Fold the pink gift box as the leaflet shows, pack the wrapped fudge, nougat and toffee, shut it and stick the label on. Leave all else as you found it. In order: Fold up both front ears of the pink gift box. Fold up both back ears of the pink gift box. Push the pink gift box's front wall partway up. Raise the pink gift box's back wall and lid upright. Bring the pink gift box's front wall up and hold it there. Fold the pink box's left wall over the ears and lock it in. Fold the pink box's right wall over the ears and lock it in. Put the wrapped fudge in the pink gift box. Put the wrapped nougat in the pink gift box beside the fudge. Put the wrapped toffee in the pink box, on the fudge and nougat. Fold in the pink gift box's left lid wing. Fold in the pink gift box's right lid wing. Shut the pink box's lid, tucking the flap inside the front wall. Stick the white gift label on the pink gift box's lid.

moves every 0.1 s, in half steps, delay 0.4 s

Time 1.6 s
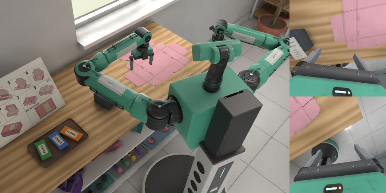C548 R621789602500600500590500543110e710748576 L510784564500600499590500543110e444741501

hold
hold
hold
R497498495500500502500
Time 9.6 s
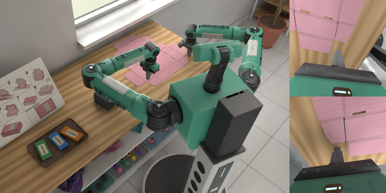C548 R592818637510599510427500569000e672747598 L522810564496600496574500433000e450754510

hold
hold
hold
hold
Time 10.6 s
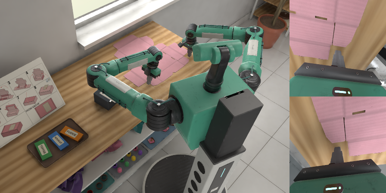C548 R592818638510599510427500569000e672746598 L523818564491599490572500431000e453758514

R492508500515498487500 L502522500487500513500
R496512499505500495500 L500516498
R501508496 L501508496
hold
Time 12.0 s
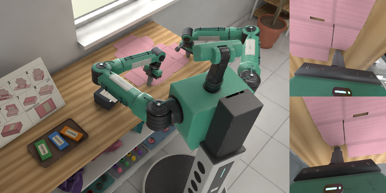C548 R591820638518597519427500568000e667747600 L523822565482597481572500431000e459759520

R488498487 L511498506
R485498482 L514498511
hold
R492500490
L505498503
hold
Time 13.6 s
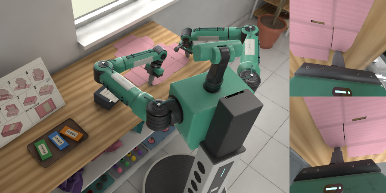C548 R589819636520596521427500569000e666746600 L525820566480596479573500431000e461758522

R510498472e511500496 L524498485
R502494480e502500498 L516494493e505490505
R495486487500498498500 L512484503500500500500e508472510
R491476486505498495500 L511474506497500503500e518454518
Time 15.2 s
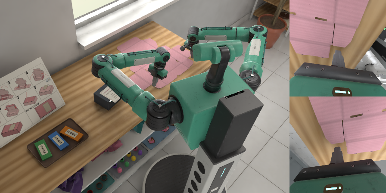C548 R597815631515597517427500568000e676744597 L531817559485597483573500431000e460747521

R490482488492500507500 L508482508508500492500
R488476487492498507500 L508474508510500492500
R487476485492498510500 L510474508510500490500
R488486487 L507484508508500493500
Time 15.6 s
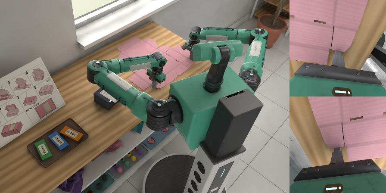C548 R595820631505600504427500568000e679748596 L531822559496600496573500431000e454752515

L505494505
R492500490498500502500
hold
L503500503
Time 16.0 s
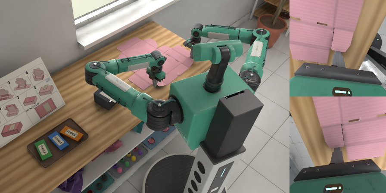C548 R595816630498600498427500568000e681748595 L532818560502600502573500432000e451752512

R492500490495498503500 L503498503505500497500
R488492487488498510500 L508490508513500488500
R483484482480500518500 L512482513521500480500
R478482477476500523500 L515480516524500477500
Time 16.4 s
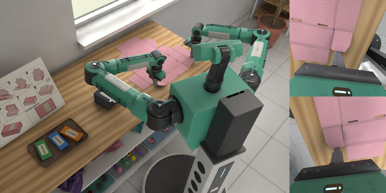C548 R595815630497600497427500568000e681748595 L533817560503600503573500432000e451751512

R479480475476500523500 L517480518523500478500
R479482473480500518500e502506500 L522480521520500482500
R475484472485500513500e495502503 L525482524515500487500
R470488467495500505500e489500506 L530490529
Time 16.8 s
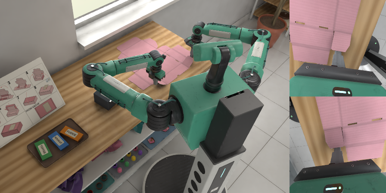C548 R593813629491599490427500568000e682749594 L534815562510599511573500432000e448753509

R465494462503500497500e477496509 L533496534498500502500
R462496459510500490500e468486514 L537496537490500510500
R462502459515500487500 L537500537487500513500e562478571
R466512460515500487500 L535512534487500513500
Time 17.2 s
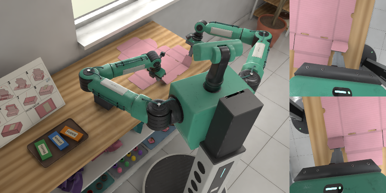C548 R589810624478595476427500568000e684750594 L538811566522595524573500432000e446755505

R469526463513500488500 L530528531487500513500
R475538472508500492500 L523540524
R482544480 L517544518
R490528488 L508528508
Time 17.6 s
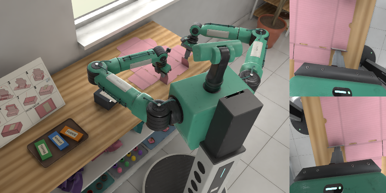C548 R581809616483597481427500568000e679748596 L546811575518597519573500431000e456753517

R497504493 L502504500
R502476500 L495478493
R507456506502500500500 L490456488500498502500
R515442516507500495500 L482440480495500505500
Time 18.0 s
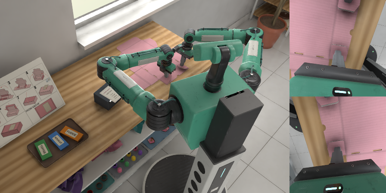C548 R576817610489599487427501568000e672749598 L551819581512598513573500431000e465755526

R522434529510500490500e498484500 L473434472488500510500e493450494
R514428548516500485500e479454504 L453430480482500515500
R498432565518500483500 L433432496482500517500
R480458584513500488500 L410460509487500512500
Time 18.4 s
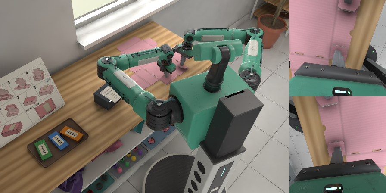C548 R576814610489599488427500568000e673748598 L551815580512598513573500432000e465754526

R469496596 L394496518
R467514603500500498500 L390514525
R467518603e423512516 L390516525
R465518603e413512514 L392516523
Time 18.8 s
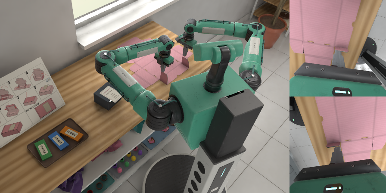C548 R579800620498600498427500568000e670739598 L542801577502600502573500432000e463742524

R464524601504500499500e406520510 L394522524
R462546588510498494500e396530508 L408544529494500507500
R463564574515498489500 L421562532489500514500
R468566554515500487500 L445562529487500513500
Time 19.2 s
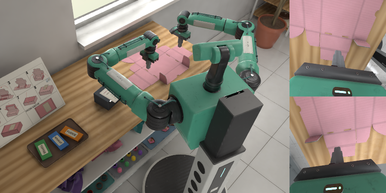C548 R572801642500600499427501568000e656741602 L518802582500600499573499431000e454744515

R476554534515500489500 L465550521489500512500
R487528513 L484526509494500509500e516508520
R500510502 Le510498510
R502500498 L502498498
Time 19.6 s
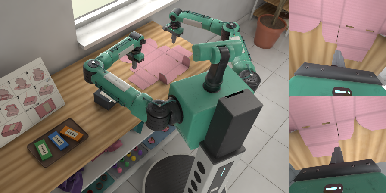C548 R564809662505600504427501568000e636746603 L498811589496600495573499431000e451748512

hold
hold
hold
R498506498510500490500 L500508502490500508500
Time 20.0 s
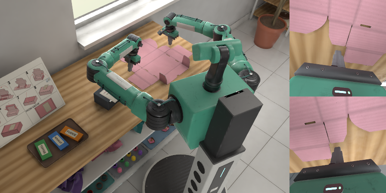C548 R560817667510599510427501568000e627749603 L493818592491599490573500431000e454750516

R497514497518500483500 L499516504482500517500
R495518497515500487500 L501518504487500513500
R500514498 L500514500
L500506498
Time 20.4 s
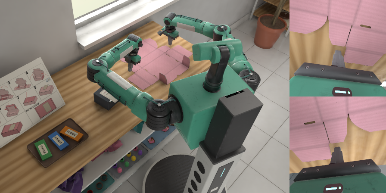C548 R560817667510599510427500568000e627749603 L493819592490599490573500432000e454750516

R501504496
hold
hold
L500504498
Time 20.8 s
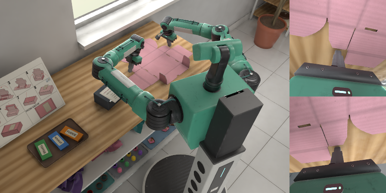C548 R560820667518596519427500568000e625750602 L493822593483597481573500432000e460751521

L500508498
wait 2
R497502493 L502504500
R496500491 L505500503
R489500485 L512498511
R486500481 L515498514
L510500508
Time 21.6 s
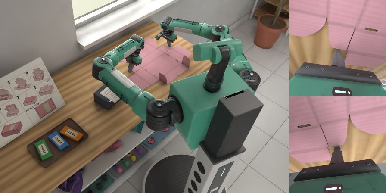C548 R560820667518596520427500568000e624750602 L493822593482597482573500432000e460751522

R492500488
hold
hold
R492498490 L507496504
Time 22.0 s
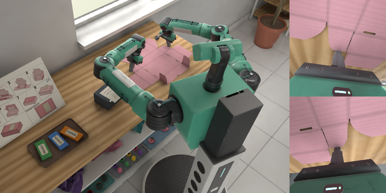C548 R558820665519596520427500569000e624750602 L494822594482596481573500432000e462752523

R492492490 L507492504502500498500
R490482490500498500500 L507482504500500500500
R488474487503498497500e482484496 L509470504497500503500
R487468485505498495500 L513466507495500505500
R489470485505498497500 L511470506495500505500
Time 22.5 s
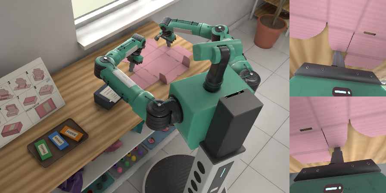C548 R559820665519596520427500569000e624750602 L494822595482596480573500432000e462752524

R499488496492500507500 L501486496508500493500e490490492
R510508508480500518500e507524504 L491504486520502482500
R512526511474500523500e510530502 L485524484524500477500
R507532504476500523500 L493532492524500477500
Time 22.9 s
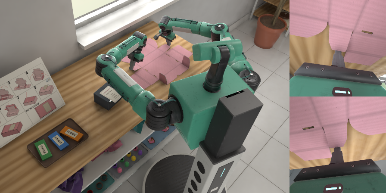C548 R558816665523594524427500568000e623746602 L495818595478595476573500432000e465749526

R496528491479500520500 L505528503521500480500
R489510485482500517500 L512508511518500483500
R491492486489500512500 L510492508512500490500
R492482488494500507500 L509480506510500494500
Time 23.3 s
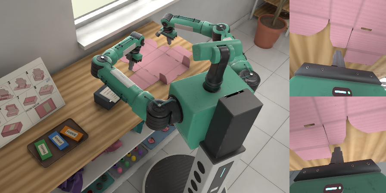C548 R559816666513598514427500568000e625748602 L493818594487598486573500432000e458748519

R489474485492500507500 L511474506508500492500
R487476485490500508500 L513474507508500490500
R488484487492498507500 L511482506508500493500
hold
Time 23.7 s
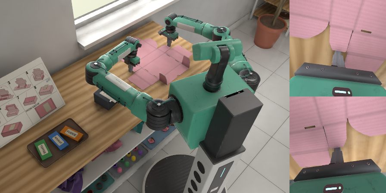C548 R558820665502600501427500568000e627752603 L494822595498600498573500432000e452752513

hold
hold
R487492487489500512500 L510490508511502488500
R482482482479500520500 L515480514521502480500
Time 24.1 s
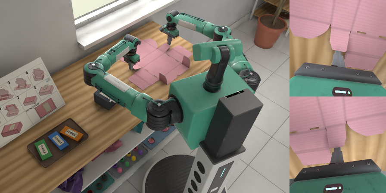C548 R558815664498600497427501568000e628751603 L495817595503600503573500432000e450752511

R479480475474500523500 L519478516526500477500
R479480475476500523500 L519480516526500477500
R479482473480500518500 L522482521521500480500
R476484470485500513500 L527482524515500487500
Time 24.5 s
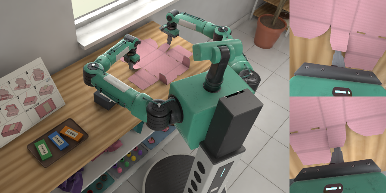C548 R557814664495600494427500568000e628752603 L495816596506600506573500432000e449752510

R471488465495500505500 L532488530505500495500
R470494461504500499500e498492502 L535494534497500503500
R464498457510500492500 L539498537490500510500
R466500460515500487500 L539500537487500513500
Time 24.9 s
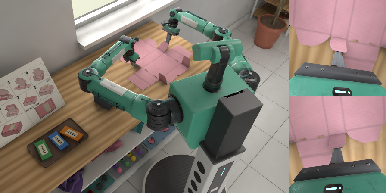C548 R553810660479595477427500568000e628754603 L499812600521595523573500432000e445756504

R466514460516498485500 L537514535485500513500
R469526465513500487500 L530526531487500513500
R476540470 L523540524492500508500
R484542480502500498500e482516496 L517542516
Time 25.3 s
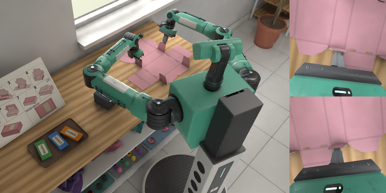C548 R546809652480595478427500568000e628753603 L507811608521595522573500432000e452755513

R492526488 L509528506
R497502495 L504504501
R504476501 L497476495e500482502
R509456506 L492456488500500502500e495476497
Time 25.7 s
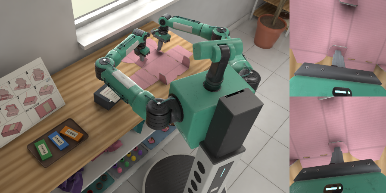C548 R539815645488598487427500568000e625753602 L513816615512598512573499431000e464755525

R517442514505500495500e494484499 L484440480495500505500e493468496
R530432523513500488500e500460500 L482434471490500510540e500478502
R554428514516500485500e526446502 L502434464485500513540e510456508
R576422498518500483500e557440502 L534436465485500513540
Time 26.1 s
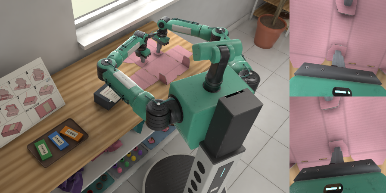C548 R538818644489599487427500568000e624753602 L515819616512598512573499432000e465756526

R593452461513500488500e592462502 L574464481494500507540
R594482428e613484498 L600498501503500497540
R593498414e616496493 L606518513508500492522
R592498410e612496486 L603524514510500492500
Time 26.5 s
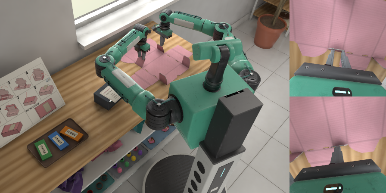C548 R545803648496600495427500568000e629744602 L512806610506600506573500431034e464748525

R590498407e605500480 L584542510508500493500
R590500405e602504475 L562562505506500493500
R587510411e594508472 L532568503
R580526417e582514471 L510558500
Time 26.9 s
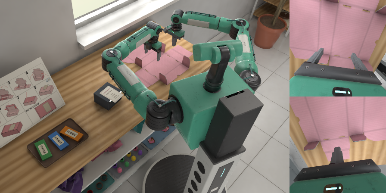C548 R565797635500600501427499568000e652738602 L531803610506600506573500432094e472745531

R556544441 L498534498
R530552468
R512538484
hold
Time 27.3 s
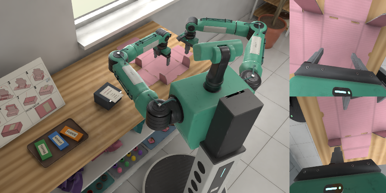C548 R584798617500600501427499568000e675738596 L545814612510599510573500432094e479753536

R499498496
hold
hold
hold
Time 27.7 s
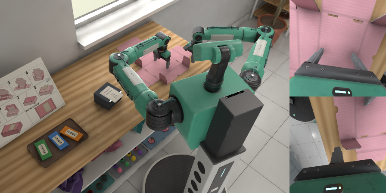C548 R593807608501600500427500568000e684742593 L545819612510599510573500432094e479755536

R499516496 L498510498
R500532492 L498524498
R499536496 L498532498
R496528501 L500528498
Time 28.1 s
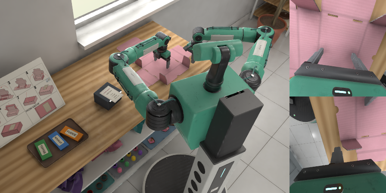C548 R593807608501600500427500568000e684742593 L545819612510599510573500432094e479755536

R490512508 L498528498
R485492513
R480474518 L498530498
R475464521
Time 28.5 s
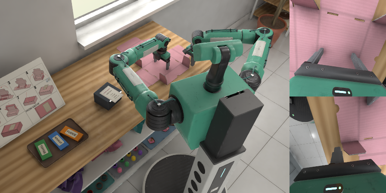C548 R593813608501600500427500568000e684745594 L545822612510599510573500432094e479757536

R467462530e469480512
R462466535
R459476538
R459486538
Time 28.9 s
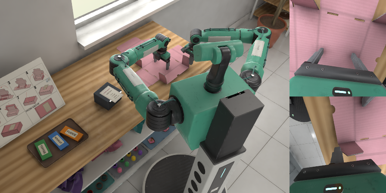C548 R590811610501600500427501568000e681745595 L545822612510599510573500432094e479757536

R459498538
R459510538
R462522535
R469530528
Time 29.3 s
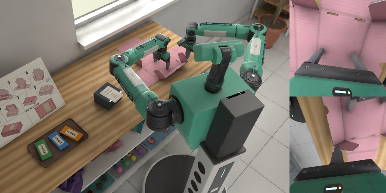C548 R583804617501600500427501568000e674741597 L545822612510599510573500432094e480757536

R484528517e478506505
R497520503
R512504490
R526488475
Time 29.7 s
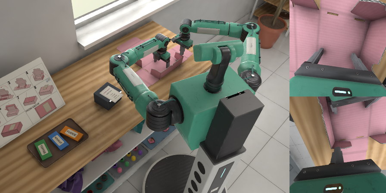C548 R575804624501600500427500568000e665742600 L545822612510599510573500432094e480757536

R538484465
R536484465500500500540
R513464487500500500540
R482442515500500500540
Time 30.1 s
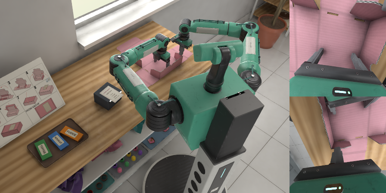C548 R575804624501600500427501568000e663741600 L545822612510599510573500432094e480757536

R452456543500500500540e444476512
R431486563500500500540
R423502571500500500540
R425508570
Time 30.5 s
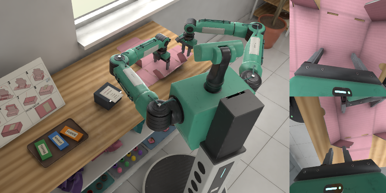C548 R580798619500600500427500568042e671740598 L545822612510599510573500432094e480757536

R425510570e399506511
R425516572
R431530565
R443546553
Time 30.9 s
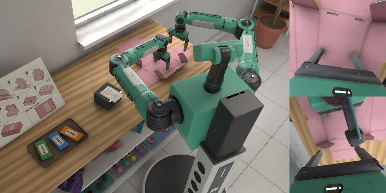C548 R566795632501600500427501568110e656737601 L545822612510599510573500432094e480757536

R469556530
R490554510
R502534500
hold
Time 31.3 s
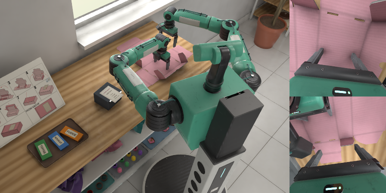C548 R551800647501600499427501568110e635740603 L545822612510599510573500432094e480757536

hold
hold
hold
hold
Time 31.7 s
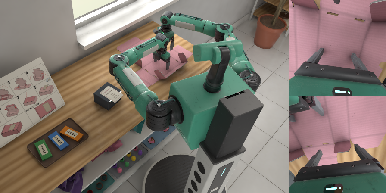C548 R548808649500600500427500568110e628746603 L545822612510599510573500432094e480757536

R500502502
hold
R500502502
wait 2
R497518497e492502498
R497534495
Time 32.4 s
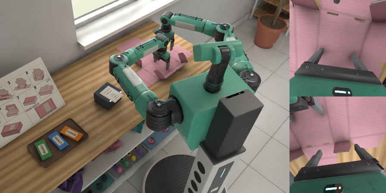C548 R548808650500600500427500568110e628747603 L545822612510599510573500432094e480757536

R502534492
R508520490
R513498488497500497500
R515480489493500494500
R518468485492500490500
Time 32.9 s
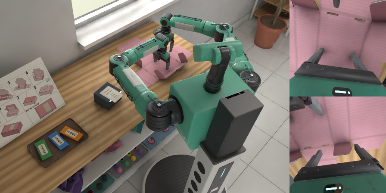C548 R548812649500600500427500568110e628747603 L545822612510599510573500432094e479758536

R523464480490500488500
R528462475487500485500
R498504502502500502500 L500500500
hold
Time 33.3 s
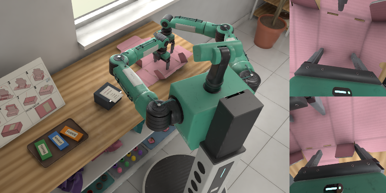C548 R550812647502600498427502568110e630747603 L545822612510599510573500432094e479757536

hold
hold
hold
R498512500502504502500 L500506498
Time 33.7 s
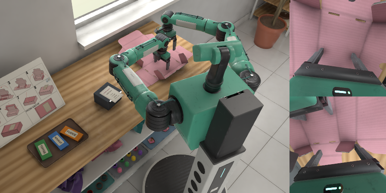C548 R552807645505600496427507568110e630745603 L545822611510599510573499431094e480757536

R493526503505508505500 L500512498
R496538501505506505500 L500518498
R498540500503502503500 L500524498
R500528498
